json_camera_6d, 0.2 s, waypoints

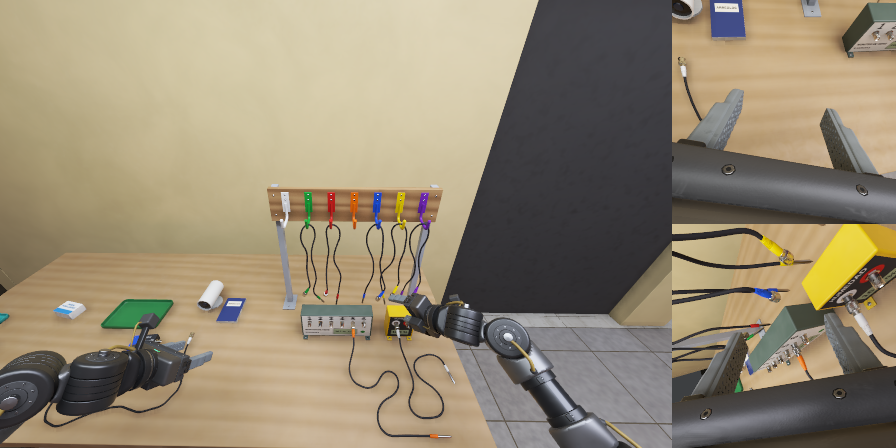R 194 254 739, -44 13 89, 59 79 18, 75. L -348 310 602, 23 25 94, 95 17 -28, 75. Base. Head 0 31. Camera 787, 0 -85 -52
{"right": {"position": [0.194, 0.254, 0.739], "rotation": [0.680, -0.599, 0.423, 0.585, 0.791, 0.178], "gripper": 0.075}, "left": {"position": [-0.348, 0.310, 0.602], "rotation": [0.229, -0.953, 0.200, 0.945, 0.168, -0.279], "gripper": 0.075}, "base": [0.000, 0.000, 0.000], "head": [-0.001, 0.549]}

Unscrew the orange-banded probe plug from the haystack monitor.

{"right": {"position": [0.174, 0.265, 0.734], "rotation": [0.576, -0.704, 0.416, 0.710, 0.683, 0.171], "gripper": 0.035}, "left": {"position": [-0.349, 0.310, 0.602], "rotation": [0.228, -0.953, 0.200, 0.945, 0.168, -0.279], "gripper": 0.075}, "base": [0.000, 0.000, 0.000], "head": [-0.004, 0.551]}
